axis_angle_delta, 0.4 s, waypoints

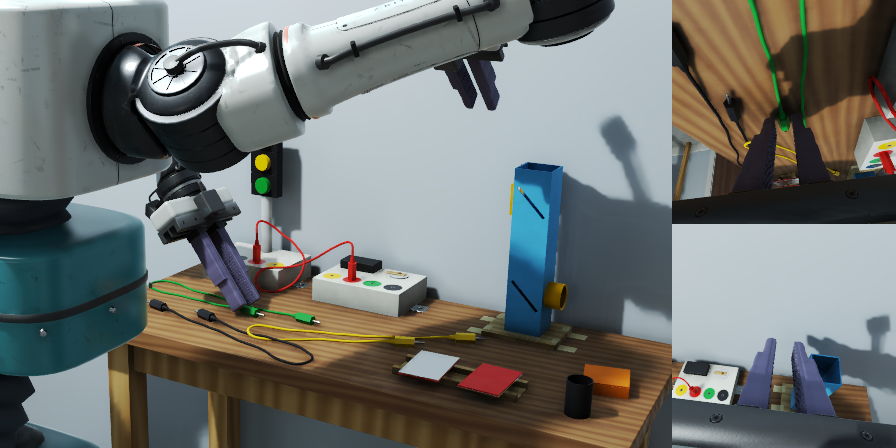R 588 -311 326, 77 -2 -64, -3 -100 0, 20. L 484 -6 23, -9 -63 -77, 99 -15 0, 20. Base. Camera -644 -724 493, 86 44 -26, 46 -89 2

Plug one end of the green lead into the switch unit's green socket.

right position: 0.0 0.0 0.0; rotation: -0.03 -0.98 -0.19 0.1
left position: -0.1 -0.4 -0.6
base: -0.1 0.0 0.0
